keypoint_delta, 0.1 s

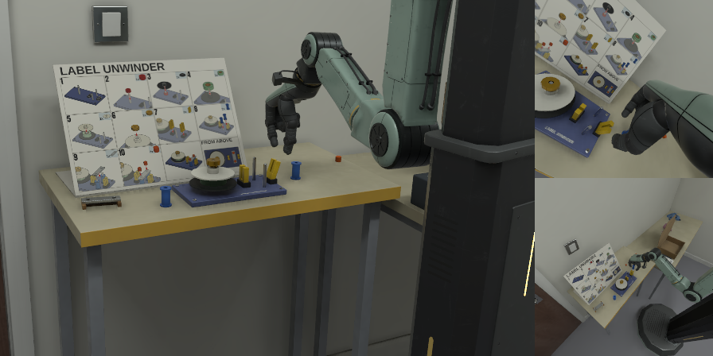R 46 418 1558, 0 100 1, -46 -1 89, 25, tips 19 25 148, 20 87 150, 8 52 89, -13 48 79. Base. Camera 1372, 1 31 95, 100 -4 0

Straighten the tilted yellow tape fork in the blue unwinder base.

R498506500498500503502500495t500499500i500500500m500500500r500500500 B500500500
